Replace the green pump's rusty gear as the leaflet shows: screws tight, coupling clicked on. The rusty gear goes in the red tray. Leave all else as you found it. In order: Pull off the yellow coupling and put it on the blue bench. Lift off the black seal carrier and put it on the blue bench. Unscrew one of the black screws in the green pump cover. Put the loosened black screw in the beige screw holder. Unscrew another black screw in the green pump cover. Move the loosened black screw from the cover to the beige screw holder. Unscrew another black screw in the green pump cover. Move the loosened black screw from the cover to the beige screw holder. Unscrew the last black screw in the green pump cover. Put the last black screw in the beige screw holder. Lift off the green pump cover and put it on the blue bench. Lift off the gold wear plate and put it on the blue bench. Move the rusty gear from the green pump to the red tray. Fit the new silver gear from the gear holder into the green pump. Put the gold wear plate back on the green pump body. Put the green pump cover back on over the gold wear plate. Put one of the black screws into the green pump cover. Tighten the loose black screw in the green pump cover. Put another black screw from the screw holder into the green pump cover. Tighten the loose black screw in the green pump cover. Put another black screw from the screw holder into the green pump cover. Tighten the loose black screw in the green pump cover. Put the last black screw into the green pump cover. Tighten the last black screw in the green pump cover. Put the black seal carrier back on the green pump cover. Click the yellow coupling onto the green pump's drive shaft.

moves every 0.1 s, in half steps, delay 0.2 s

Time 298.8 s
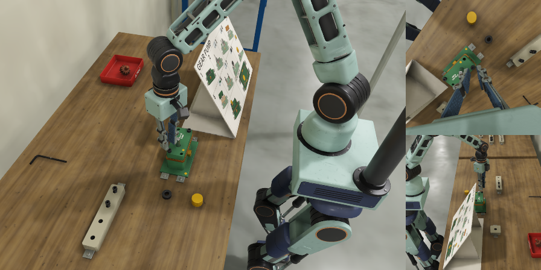C546 R482669410500600500428500431021e552553439

R457496455500538500500
R454500456500538500500
R456500457500538500500
R459500456499538502500
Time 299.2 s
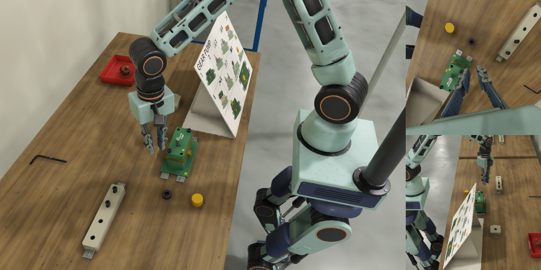C546 R473668402500600501412501452021e544556433

R459500456499538502500
R456500457499538502500
R456500457500538500500
R456502457500538500500
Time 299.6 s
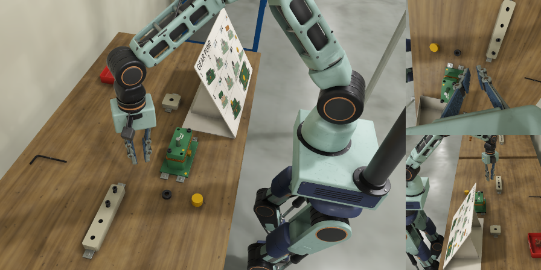C546 R464668392500600500402500480021e535561426

R457504455499538502500
R456506457499538502500
R458512458499538502500
R459522459499538502500
